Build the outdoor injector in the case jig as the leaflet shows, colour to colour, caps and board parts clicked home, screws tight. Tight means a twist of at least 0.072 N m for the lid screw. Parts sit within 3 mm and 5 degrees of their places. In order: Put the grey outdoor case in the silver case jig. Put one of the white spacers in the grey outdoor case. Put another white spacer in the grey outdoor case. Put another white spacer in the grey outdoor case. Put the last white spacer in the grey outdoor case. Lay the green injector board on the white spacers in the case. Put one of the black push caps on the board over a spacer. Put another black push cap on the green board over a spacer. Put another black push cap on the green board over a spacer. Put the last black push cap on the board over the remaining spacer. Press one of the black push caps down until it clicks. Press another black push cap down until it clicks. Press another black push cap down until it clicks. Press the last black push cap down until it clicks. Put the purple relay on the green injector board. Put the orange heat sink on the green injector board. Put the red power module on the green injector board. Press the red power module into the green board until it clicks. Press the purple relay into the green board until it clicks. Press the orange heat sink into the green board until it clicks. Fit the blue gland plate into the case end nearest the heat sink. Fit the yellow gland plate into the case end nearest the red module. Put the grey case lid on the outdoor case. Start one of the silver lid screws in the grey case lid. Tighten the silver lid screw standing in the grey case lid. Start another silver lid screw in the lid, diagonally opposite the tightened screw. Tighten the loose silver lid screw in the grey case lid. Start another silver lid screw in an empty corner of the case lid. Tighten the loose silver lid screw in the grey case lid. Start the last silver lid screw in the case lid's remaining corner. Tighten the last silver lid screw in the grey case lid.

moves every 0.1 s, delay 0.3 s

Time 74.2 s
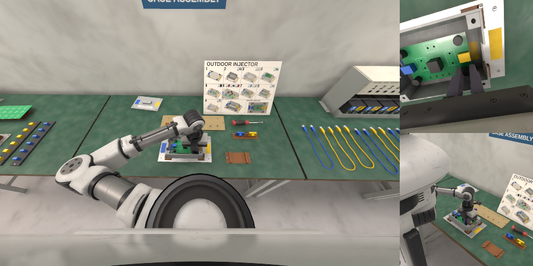C555 R496655330499600499600501497014e419599284 E500555

hold
hold
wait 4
R500489500
R500480500
R500483500
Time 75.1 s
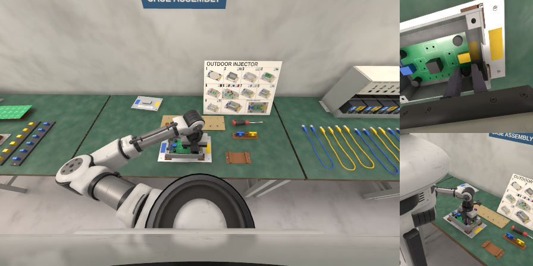C555 R496656330499600499600501497021e419599284 E500555

R500493500
hold
hold
R500500500500500500479
hold
